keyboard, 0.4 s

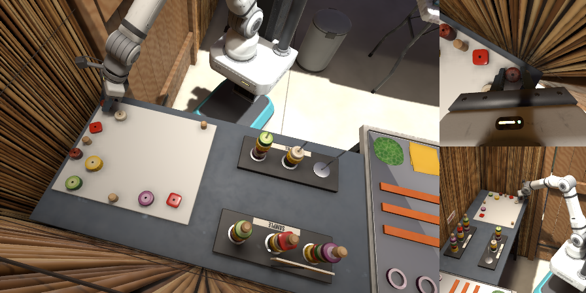R -340 633 465, -50 85 -19, -37 -1 93, 32. Camera 665, 6 89 45, 100 -6 0

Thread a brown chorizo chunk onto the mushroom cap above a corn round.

> d32 r46 s10 q2 x2
